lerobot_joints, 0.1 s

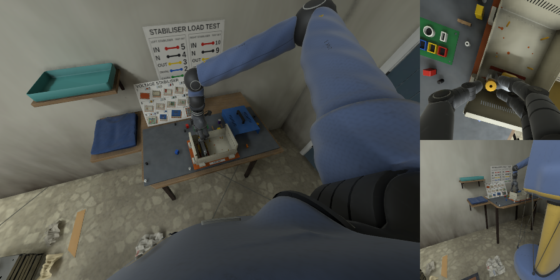R joints 101 31 -119 114 -65 -1 -26, 666 -128 902, 0 0 -100, -96 -27 0, 29, tips 0 -27 177, 15 25 178, -15 25 178. Torso joints 764. Base. Head -17 53. Camera 128 -27 1571, 58 -18 -80, -30 -96 0
{"j1.pos": 100.6, "j2.pos": 31.4, "j3.pos": -118.9, "j4.pos": 113.8, "j5.pos": -65.2, "j6.pos": -0.9, "j7.pos": -25.5, "grip.pos": 19, "thumb_x.pos": 0.0, "thumb_y.pos": -26.9, "thumb_z.pos": 176.6, "index_x.pos": 15.2, "index_y.pos": 25.2, "index_z.pos": 178.2, "middle_x.pos": -15.2, "middle_y.pos": 24.8, "middle_z.pos": 178.0, "t1.pos": 763.8, "forward.pos": 0.0, "left.pos": 0.0, "turn_left.pos": 0.0, "pan.pos": -17.2, "tilt.pos": 52.6}

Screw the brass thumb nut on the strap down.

{"j1.pos": 102.3, "j2.pos": 30.7, "j3.pos": -120.8, "j4.pos": 114.0, "j5.pos": -63.6, "j6.pos": 0.1, "j7.pos": -49.5, "grip.pos": 19, "thumb_x.pos": 0.0, "thumb_y.pos": -26.6, "thumb_z.pos": 176.5, "index_x.pos": 15.2, "index_y.pos": 25.6, "index_z.pos": 178.1, "middle_x.pos": -15.2, "middle_y.pos": 25.5, "middle_z.pos": 177.9, "t1.pos": 761.1, "forward.pos": 0.0, "left.pos": 0.0, "turn_left.pos": 0.0, "pan.pos": -17.2, "tilt.pos": 52.6}
